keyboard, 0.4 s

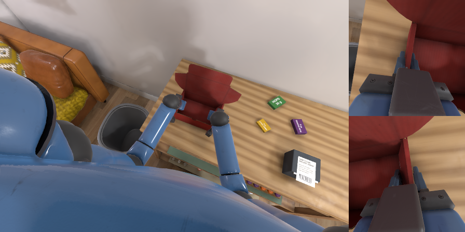R 236 794 405, 21 84 50, 93 -1 -38, 33. L 30 794 491, 19 84 50, 92 3 -40, 13. Base. Camera 825, 0 89 46, 100 0 0

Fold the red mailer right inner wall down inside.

R> d5 r2 s2 k1 l2 x33 L> x13
